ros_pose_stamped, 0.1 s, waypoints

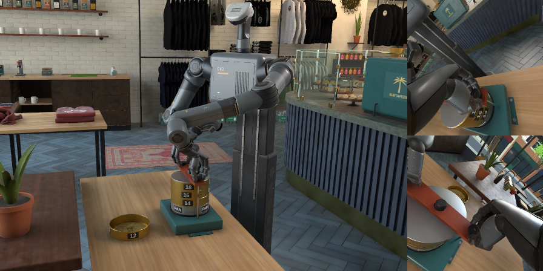R 388 -79 224, 0 0 -100, 87 -50 0, 22, tips 15 27 123, 25 66 124, 6 66 124, -14 61 121. L 510 92 225, 0 -1 -100, 100 -8 0, 22, tips 16 -28 123, 25 -66 124, 6 -67 124, -14 -62 121. Base. Camera 1702 961 746, -79 -56 -23, -58 81 2
right_pose: {position: {x: 0.3883, y: -0.0791, z: 0.2243}, orientation: {x: -0.865, y: -0.501, z: -0.001, w: 0.001}}
right_gripper: {position: 0.0225}
right_thumb: {thumb_x: 0.0150, thumb_y: 0.0271, thumb_z: 0.1231}
right_index: {index_x: 0.0252, index_y: 0.0659, index_z: 0.1242}
right_middle: {middle_x: 0.0056, middle_y: 0.0663, middle_z: 0.1244}
right_ring: {ring_x: -0.0138, ring_y: 0.0608, ring_z: 0.1212}
left_pose: {position: {x: 0.5098, y: 0.0916, z: 0.2245}, orientation: {x: 0.736, y: 0.677, z: -0.004, w: 0.003}}
left_gripper: {position: 0.0225}
left_thumb: {thumb_x: 0.0161, thumb_y: -0.0276, thumb_z: 0.1234}
left_index: {index_x: 0.0252, index_y: -0.0658, index_z: 0.1241}
left_middle: {middle_x: 0.0056, middle_y: -0.0673, middle_z: 0.1244}
left_ring: {ring_x: -0.0140, ring_y: -0.0624, ring_z: 0.1213}
base: {forward: 0.0000, left: 0.0000, turn_left: 0.000}

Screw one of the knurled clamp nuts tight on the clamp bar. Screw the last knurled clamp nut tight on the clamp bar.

right_pose: {position: {x: 0.3884, y: -0.0783, z: 0.2260}, orientation: {x: -0.860, y: -0.511, z: -0.001, w: 0.001}}
right_gripper: {position: 0.0088}
right_thumb: {thumb_x: 0.0156, thumb_y: 0.0331, thumb_z: 0.1216}
right_index: {index_x: 0.0247, index_y: 0.0630, index_z: 0.1228}
right_middle: {middle_x: 0.0056, middle_y: 0.0648, middle_z: 0.1239}
right_ring: {ring_x: -0.0141, ring_y: 0.0614, ring_z: 0.1213}
left_pose: {position: {x: 0.5076, y: 0.0933, z: 0.2253}, orientation: {x: 0.728, y: 0.685, z: 0.000, w: 0.000}}
left_gripper: {position: 0.0083}
left_thumb: {thumb_x: 0.0166, thumb_y: -0.0331, thumb_z: 0.1219}
left_index: {index_x: 0.0252, index_y: -0.0634, index_z: 0.1236}
left_middle: {middle_x: 0.0056, middle_y: -0.0663, middle_z: 0.1239}
left_ring: {ring_x: -0.0142, ring_y: -0.0623, ring_z: 0.1213}
base: {forward: 0.0000, left: 0.0000, turn_left: 0.001}
